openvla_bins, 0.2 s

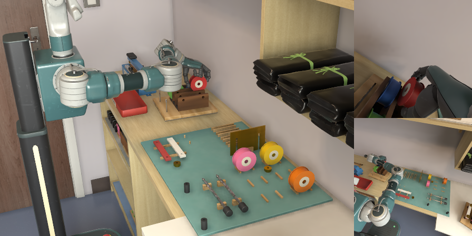R 91 -163 2017, 25 86 45, 93 -34 13, 71, tips 15 5 124, 24 91 125, 6 91 125, -10 43 56, -22 42 51. Base. Camera 833, -4 -90 -43

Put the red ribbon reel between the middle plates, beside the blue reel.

128 131 130 128 128 128 150 128 128 128 128 128 128 128 128 128 128 128 128 128 128 128 128 128 128
